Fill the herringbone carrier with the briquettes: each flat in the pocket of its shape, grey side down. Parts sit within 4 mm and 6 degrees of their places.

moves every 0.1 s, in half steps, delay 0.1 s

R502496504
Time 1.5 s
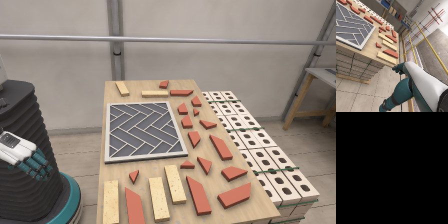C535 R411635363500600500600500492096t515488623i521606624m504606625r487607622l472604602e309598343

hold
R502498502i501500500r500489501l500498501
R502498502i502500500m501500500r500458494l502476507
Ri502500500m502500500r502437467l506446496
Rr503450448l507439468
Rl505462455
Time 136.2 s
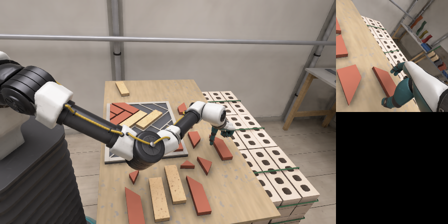C535 R575659439501600502578498562074t515502624i523592626m507591625r490540566l478539559e496615370

R524512506498540502500
R524512506498540500500
R524512504498538500500
R522512504498534502500
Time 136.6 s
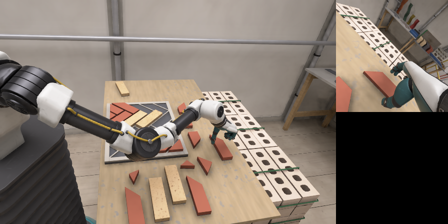C535 R579661440501600501593499537074t515502624i523592626m507591625r490540566l478539559e493618382

R518510503500526502500
R512510505500520502500
R508506503498510500500
hold
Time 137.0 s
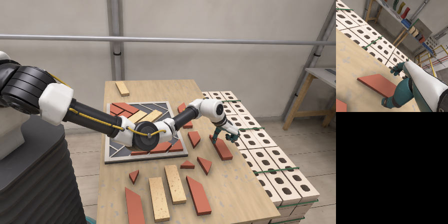C535 R581662440500600501597500523074t515502624i523592626m507591625r490540566l478539559e492618389

hold
hold
R504518502t500505500i500497500m499495500
R504532502500502500500
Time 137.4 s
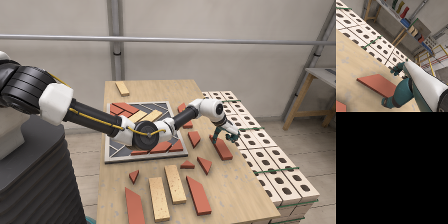C535 R581663440500600500597500523072t515503624i523591626m507590625r490540566l478539559e491618389

R502538502t500505500i500497500m500495500
R504534502t500505500i500497500m500495500
R504530500i500497500m500495500
R504520502t500504500i500497500m500495500
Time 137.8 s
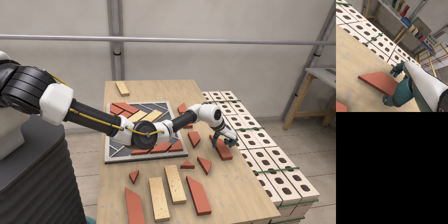C535 R581670440500600500598500522060t515509624i523587626m506583625r490540566l478539559e490620391

R504512502t500504500i500497500m500495500
Rt500504500i500496500m500495500
Rt500504500m500495500
Rt500504500i500496500m500499500
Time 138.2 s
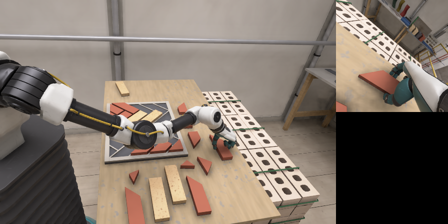C535 R581671440500600500598500522051t515514624i523583626m506578625r490540566l478539559e490620392

Rt500504500i500496500m500501500
Rt500499500i500495500
Ri500495500
Ri500495500
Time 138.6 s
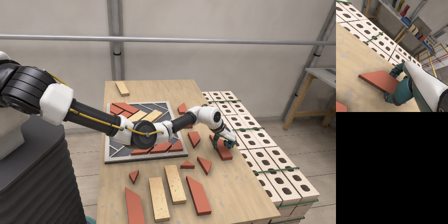C535 R581671440500600500598500522049t515514624i523577626m506579625r490540566l478539559e490620392

Rt501508499i500496499m500496499
Rt502522496i499490498m500490498r500500498l501501498
R502500502t503533492i499484497m500485496r500500497
R504486502t503534491i499483497m500485496r500500497l501501497
R504470502t503534490i498481496m499483495r500500497
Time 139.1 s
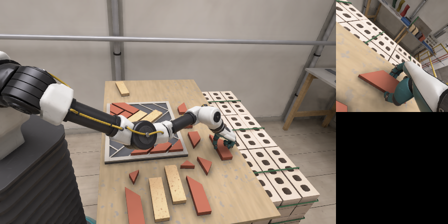C535 R581671440500600500598500522044t515518624i524576626m507577625r490540563l479540557e490620391

R498450506500498500500r500500497l500500498
R485440515500496502500r500500497l500500498
R462444531500490504500r500500497l500500498
R438460549498484504500
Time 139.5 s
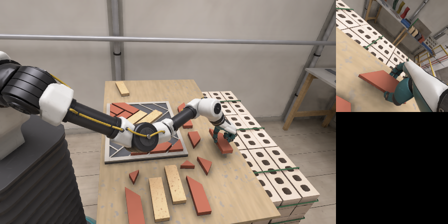C535 R577659443499600500597501525043t515518624i523577625m506576625r490540560l479540554e491620387

R421480560498482506500r500501497l500501498
R415492566498480506500
R411500567498480506500
R413502566498480506500t502534490r499501499l500501498
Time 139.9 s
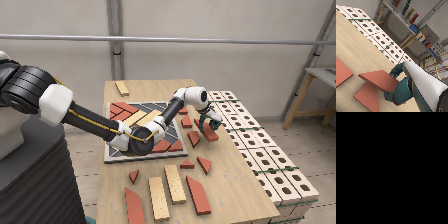C535 R558657456497600498592504538043t515518624i523576625m506576625r490541557l478541552e486625388

R411502565499480508500
R411500567498478506500
R411498567498478506500i499481496r500502499
R413498568498480506500
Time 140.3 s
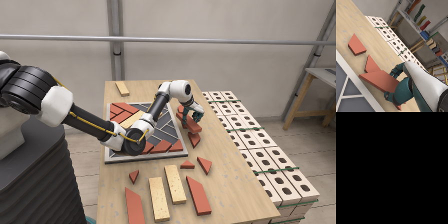C535 R538657470493600496585508552043t515518624i523576626m506576625r490542556l478542551e478632396

R413500566498480506500
R413500566498480506500
R411500565498480506500
R413500566496480506500
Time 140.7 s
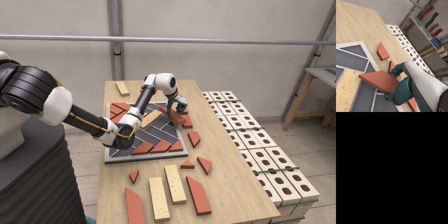C535 R519657483490599493576512563043t515518624i523576626m506577625r490543556l478542551e466635408

R413500568496480506500
R413500568496480504500
R411502565498480504500
R411504565498480506500
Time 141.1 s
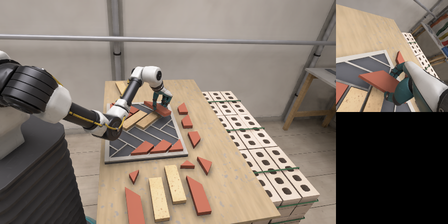C535 R500657497489599488566516573043t515518624i523576626m506577625r490543556l478542551e453635420

R417504562498480504500
R426508557496482504500
R441510544498486502500
R460508531498490502500
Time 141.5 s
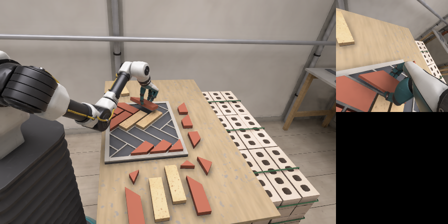C535 R483659508489598484556519581043t515518624i523576626m506577625r490543556l478542551e442631429

R481504515
hold
hold
R504500502
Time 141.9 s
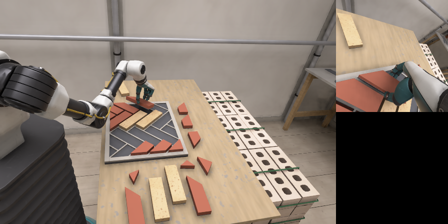C535 R480659510488598484554520582043t515518624i523576626m506577625r490543556l478542551e440631430

hold
hold
R502508502
R504516502
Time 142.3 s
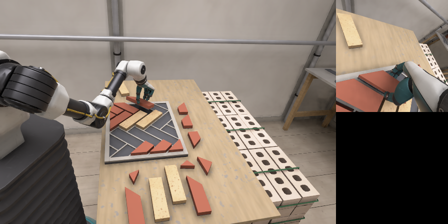C535 R480660510488598484554520582043t515518624i523576626m506577625r490543556l478542551e440631430

R504524500498500502500
R504524500
R504524502
R504520502
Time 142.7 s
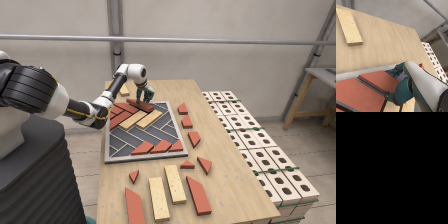C535 R481665510488598483554521582043t515518624i523576626m506577625r490543556l478542551e440632429

R504514502
R504508502
R504504502
R504500502
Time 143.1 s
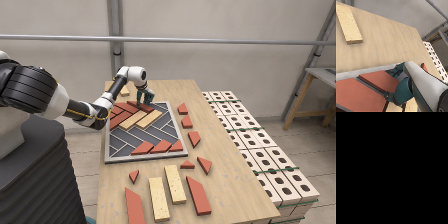C535 R481667510488598483554521582043t515518624i523576626m506576625r490543556l478542551e440632429

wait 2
Rt501518496i499490498m500491498
R504498502t499500500i500500501m500499500
R502490502t500498500i500502500m500502500
R504478502500502500500t500497500i500504500m500504500
R512464507502504498500t500490499i500510499m500510500r500499502l500499501
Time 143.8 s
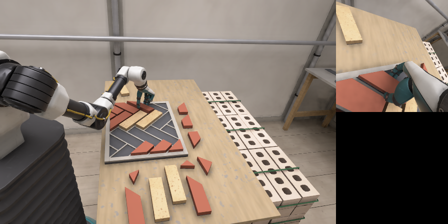C535 R481666510488598483554521582047t515516624i523578626m506578625r490543556l478542551e440631430

R523462512506506496500t500485500i500513500m500514500r500497503l501497503
R541468519511512493500t500489500m500510500r500499505l501498505
R554480526513516489500r500499503
R558496528513518487500r500501504l500500502
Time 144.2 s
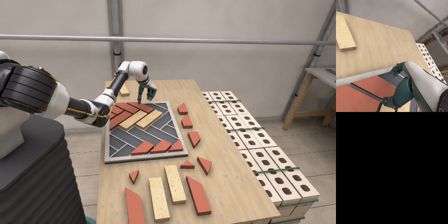C535 R487658513491599489560514579074t515502624i523591626m506591625r490541560l479539555e443628432

R554508528515516487500r500500503l500500503
R543516521513514489500r500501503
R533516515509510493500r500500502l500500503
R517510509r500500502
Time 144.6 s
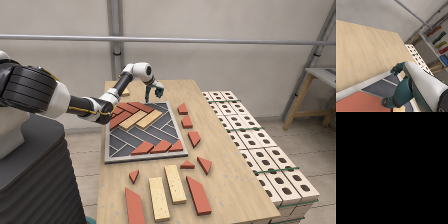C535 R497660519498600499569502572075t514502624i523591626m506591625r490542564l478539558e446627432

R508504505500502498500r500499501
Rr500499501l501500501
Rr500499501
hold
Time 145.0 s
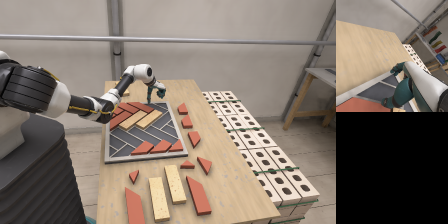C535 R498660519500600500570500571075t514502624i523591626m506591625r490540566l479539560e446626433

hold
B501502497
B506506488
B513513474
R502504506500500500500 B520520460
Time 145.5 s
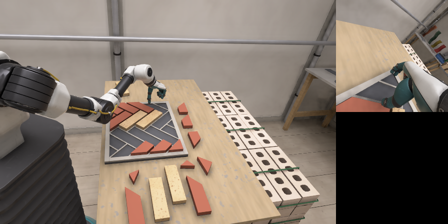C535 R501660518500600500572500570075t514502624i523591626m506591625r490540566l479539560e446626434

B526526449
B531531438
B534534431
B537536426
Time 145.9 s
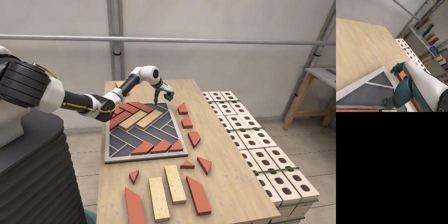C535 R514662513500600500582500557075t514502624i523591626m506591625r490540566l479539560e445627438

B539537423
B540538423
B538537426
B536535431
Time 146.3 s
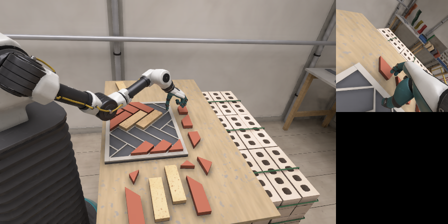C535 R530662502499600500593501538075t514502624i523591626m506591625r490540566l479539560e446627443

B531531439
B526525449
B520519461
B513513474
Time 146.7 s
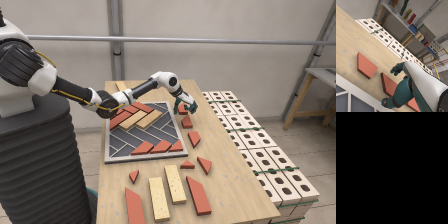C535 R539661491500600500597500523075t514502624i523591626m506591625r490540566l479539560e447627446

B506507488
hold
hold
hold
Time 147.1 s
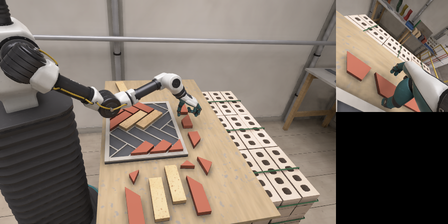C535 R542661487500600500598500518075t514502624i523591626m506591625r490540566l479539560e448627447

hold
hold
R500512500t501505500i500497500m500495500
R500526496500502500500
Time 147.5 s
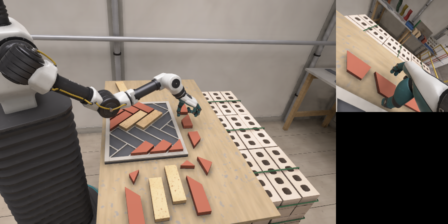C535 R542662488500600500598500518074t515502624i523591626m506591625r490540566l479539560e448627447

R498536494500504500500t500505500i500497500m500495500
R498534496t500505500i500497500m500495500
R496526498t500505500i500497500m500495500
R496516500t500505500i500497500m500495500
